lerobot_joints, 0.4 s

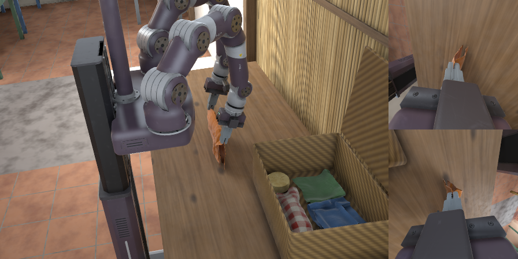R joints -41 49 29 92 28 27 105, 266 56 141, -31 1 -95, -95 0 31, 2. L joints 24 36 45 96 -21 20 87, 264 311 143, -32 -1 -95, 95 -1 -32, 3. Torso joints 886. Base. Camera 29 -1181 1011, 9 83 -54, 99 -15 -8
{"right_j1.pos": -41.4, "right_j2.pos": 48.6, "right_j3.pos": 29.0, "right_j4.pos": 91.8, "right_j5.pos": 27.9, "right_j6.pos": 26.8, "right_j7.pos": 104.6, "right_grip.pos": 2, "left_j1.pos": 24.0, "left_j2.pos": 36.4, "left_j3.pos": 45.3, "left_j4.pos": 96.4, "left_j5.pos": -21.2, "left_j6.pos": 20.4, "left_j7.pos": 86.8, "left_grip.pos": 3, "t1.pos": 885.6, "forward.pos": 0.0, "left.pos": 0.0, "turn_left.pos": 0.0}

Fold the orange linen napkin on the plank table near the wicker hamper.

{"right_j1.pos": -39.4, "right_j2.pos": 53.5, "right_j3.pos": 27.5, "right_j4.pos": 87.2, "right_j5.pos": 25.5, "right_j6.pos": 28.1, "right_j7.pos": 105.1, "right_grip.pos": 0, "left_j1.pos": 22.5, "left_j2.pos": 41.7, "left_j3.pos": 43.5, "left_j4.pos": 91.3, "left_j5.pos": -18.8, "left_j6.pos": 21.7, "left_j7.pos": 85.9, "left_grip.pos": 6, "t1.pos": 885.6, "forward.pos": 0.0, "left.pos": 0.1, "turn_left.pos": 0.0}
